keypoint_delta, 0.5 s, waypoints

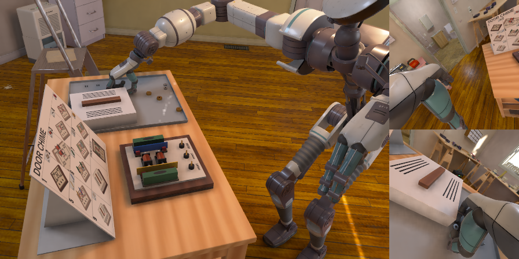R -288 726 1298, 0 100 0, -96 0 -27, 13, tips 24 34 134, 26 82 135, 9 54 93. L 325 437 494, 0 100 0, 72 0 70, 119, tips 22 14 152, 30 -130 154, 6 -130 154. Base. Camera 732, 3 57 82, 100 -5 0

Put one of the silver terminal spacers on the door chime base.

R500503500493500498508500502t500506500i501495500m500500500 L500500500 B500500500
